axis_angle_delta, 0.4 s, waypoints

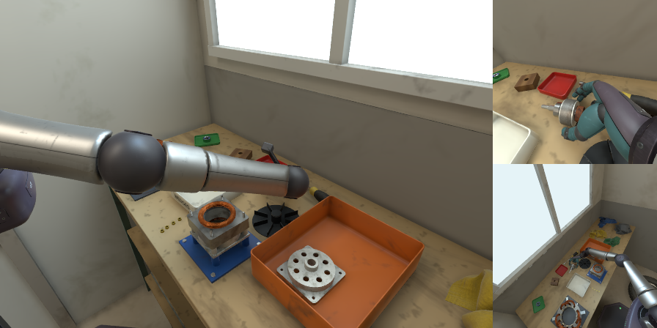R 709 -126 856, -9 70 -70, 99 13 0, 68, tips 15 6 124, 24 90 126, 6 88 126, -10 40 66, -22 39 60. Base. Camera 221 -652 1360, 51 69 -51, 78 -62 -5

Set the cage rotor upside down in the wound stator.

position: 0.0 0.2 -0.3; rotation: 0.01 0.03 1.00 0.8; gripper: 5.6; thumb: 0.0 0.6 0.0; index: 0.0 -0.5 0.0; middle: 0.0 -0.8 0.0; ring: 0.0 0.0 0.0; little: 0.0 0.0 0.0
base: 0.0 -0.1 0.0
